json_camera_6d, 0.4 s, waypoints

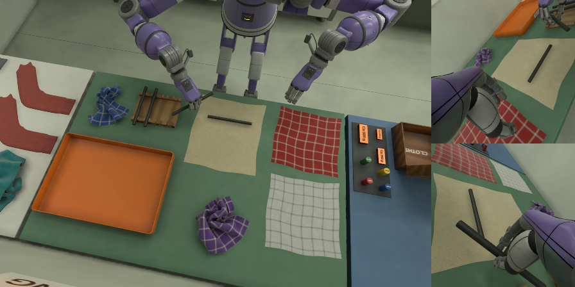R -91 -172 1024, -2 38 93, 61 74 -29, 9, tips 15 33 124, 21 57 125, 4 56 125, -13 55 121. L 309 -202 962, -1 38 92, 65 -70 30, 45, tips 15 -17 124, 21 -77 126, 4 -77 125, -12 -78 122. Base. Camera 971, 2 -38 -93
{"right": {"position": [-0.091, -0.172, 1.024], "rotation": [0.792, -0.558, 0.249, 0.610, 0.739, -0.286], "gripper": 0.009, "thumb": [0.015, 0.033, 0.124], "index": [0.021, 0.057, 0.125], "middle": [0.004, 0.056, 0.125], "ring": [-0.013, 0.055, 0.121]}, "left": {"position": [0.309, -0.202, 0.962], "rotation": [-0.758, -0.607, 0.239, 0.652, -0.698, 0.296], "gripper": 0.045, "thumb": [0.015, -0.017, 0.124], "index": [0.021, -0.077, 0.126], "middle": [0.004, -0.077, 0.125], "ring": [-0.012, -0.078, 0.122]}, "base": [0.000, 0.000, 0.000]}

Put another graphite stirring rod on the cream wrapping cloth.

{"right": {"position": [-0.036, -0.168, 1.026], "rotation": [0.929, -0.336, 0.155, 0.370, 0.864, -0.341], "gripper": 0.000, "thumb": [0.015, 0.047, 0.120], "index": [0.021, 0.049, 0.123], "middle": [0.004, 0.054, 0.124], "ring": [-0.012, 0.052, 0.120]}, "left": {"position": [0.308, -0.202, 0.961], "rotation": [-0.767, -0.598, 0.235, 0.642, -0.706, 0.299], "gripper": 0.045, "thumb": [0.015, -0.016, 0.124], "index": [0.021, -0.076, 0.126], "middle": [0.004, -0.076, 0.125], "ring": [-0.012, -0.078, 0.122]}, "base": [0.000, 0.000, 0.000]}
